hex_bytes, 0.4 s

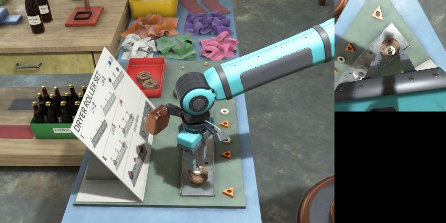R 29 778 800, 0 100 0, -56 0 -83, 43. Camera 882, -4 60 80, 100 7 0

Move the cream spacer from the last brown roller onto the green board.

7F28018BC8008008009C2
